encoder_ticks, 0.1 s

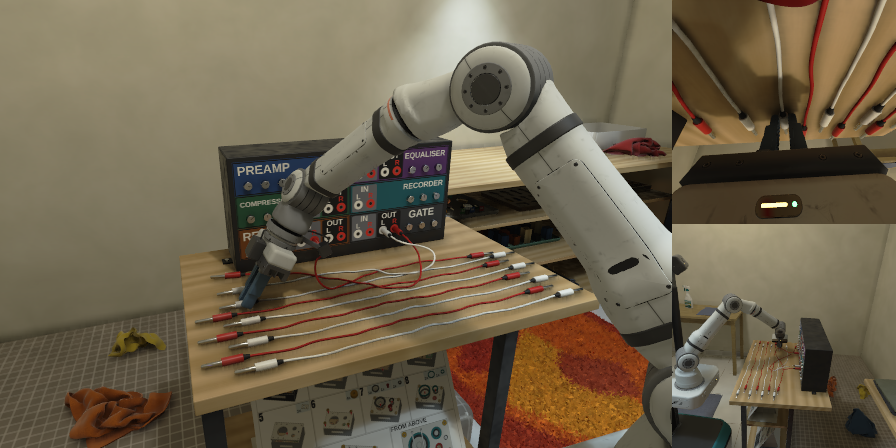R joints -34 35 90 40 44 -89, 557 446 16, -4 53 -85, -100 -10 -1, 12. Torso joints 300. Base. Camera -156 487 422, 90 -27 -35, -29 -96 -1
1659,2444,3075,2503,2552,1040,12,300,0,0,2048

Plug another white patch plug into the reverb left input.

1659,2444,3074,2503,2552,1040,0,300,0,0,2048
